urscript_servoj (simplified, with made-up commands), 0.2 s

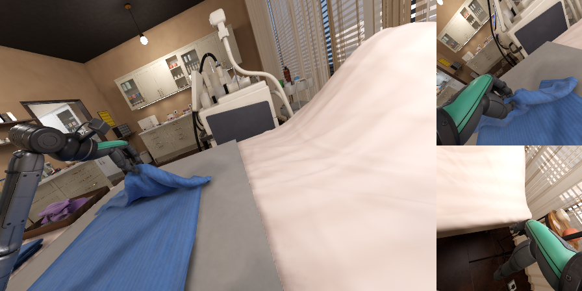R joints 84 69 -8 144 87 -113 58, 426 -237 872, 0 0 -100, 100 0 0, 96, tips 15 -12 123, 21 106 124, 4 106 125, -13 107 122, -28 104 102. L joints 143 123 -60 122 72 -98 30, 337 587 941, 18 18 -97, -69 -68 -25, 3, tips 15 -40 123, 21 -58 125, 4 -59 125, -12 -55 122, -28 -56 109. Torso joints 22. Base. Head 50 0. Camera 286 69 1052, 57 76 -31, 67 -64 -37
right: servoj([1.4642, 1.1990, -0.1312, 2.5079, 1.5219, -1.9789, 1.0132])
right: rq_move(0)
right: set_thumb([0.015, -0.012, 0.123])
right: set_index([0.021, 0.106, 0.124])
right: set_middle([0.004, 0.106, 0.125])
right: set_ring([-0.013, 0.107, 0.122])
right: set_little([-0.028, 0.104, 0.102])
left: servoj([2.4879, 2.1517, -1.0455, 2.1370, 1.2640, -1.7046, 0.5241])
left: rq_move(248)
left: set_thumb([0.015, -0.040, 0.123])
left: set_index([0.021, -0.058, 0.125])
left: set_middle([0.004, -0.059, 0.125])
left: set_ring([-0.012, -0.055, 0.122])
left: set_little([-0.028, -0.056, 0.109])
set_torso([0.022])
set_base([0.000, 0.000, 0.0000])
set_head([0.8710, -0.0009])

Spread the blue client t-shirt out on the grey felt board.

left: servoj([2.4868, 2.1496, -1.0449, 2.1336, 1.2654, -1.7066, 0.5231])
left: rq_move(255)
left: set_thumb([0.017, -0.049, 0.120])
left: set_index([0.021, -0.051, 0.122])
left: set_middle([0.004, -0.057, 0.124])
left: set_ring([-0.012, -0.055, 0.121])
set_base([0.000, 0.000, -0.0005])
